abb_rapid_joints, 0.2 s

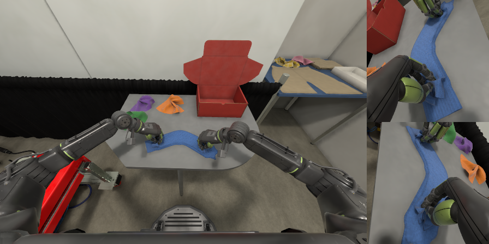R joints 37 45 -54 114 58 -61 -3, 420 -107 803, 0 1 -100, 55 84 0, 0, tips 11 51 119, 21 53 125, 5 58 126, -12 51 122, -28 52 109. L joints 46 47 -58 100 79 -59 -29, 462 145 805, 0 0 -100, -37 93 0, 0, tips 16 -50 120, 27 -59 125, 4 -57 124, -13 -53 122, -28 -54 109. Torso joints 394. Base. Head 0 48. Camera 101 0 1361, 67 0 -74, 0 -100 0
T_ROB_R: MoveAbsJ [37.0,44.9,-53.8,113.5,57.6,-60.5,-2.8], vmax, fine, tool0;
T_ROB_R: g_MoveTo 0.0;
T_ROB_R: Set_thumb [11.3,51.1,119.3];
T_ROB_R: Set_index [20.8,53.2,124.5];
T_ROB_R: Set_middle [4.7,58.5,126.0];
T_ROB_R: Set_ring [-12.2,50.7,121.9];
T_ROB_R: Set_little [-27.5,52.4,109.1];
T_ROB_L: MoveAbsJ [46.1,46.7,-57.9,99.5,78.6,-58.8,-28.9], vmax, fine, tool0;
T_ROB_L: g_MoveTo 0.0;
T_ROB_L: Set_thumb [16.2,-50.0,120.3];
T_ROB_L: Set_index [26.8,-58.5,125.3];
T_ROB_L: Set_middle [3.9,-56.8,124.5];
T_ROB_L: Set_ring [-12.7,-52.5,121.8];
T_ROB_L: Set_little [-28.1,-54.3,109.0];
Set_torso [393.7];
Set_base [0.0,0.0,0.0];
Set_head [-0.1,47.9];

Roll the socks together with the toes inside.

T_ROB_R: MoveAbsJ [36.7,45.3,-53.8,113.7,57.7,-60.2,-2.9], vmax, fine, tool0;
T_ROB_R: Set_thumb [18.3,65.1,112.3];
T_ROB_R: Set_index [19.8,41.1,119.5];
T_ROB_R: Set_middle [4.7,49.5,122.0];
T_ROB_R: Set_ring [-12.2,53.7,121.9];
T_ROB_R: Set_little [-27.5,55.4,109.1];
T_ROB_L: MoveAbsJ [45.9,46.9,-57.9,99.7,78.6,-58.6,-29.0], vmax, fine, tool0;
T_ROB_L: Set_thumb [18.2,-65.0,112.3];
T_ROB_L: Set_index [20.8,-42.5,119.3];
T_ROB_L: Set_middle [3.9,-50.8,122.5];
T_ROB_L: Set_ring [-12.7,-55.5,121.8];
T_ROB_L: Set_little [-28.0,-57.3,109.0];
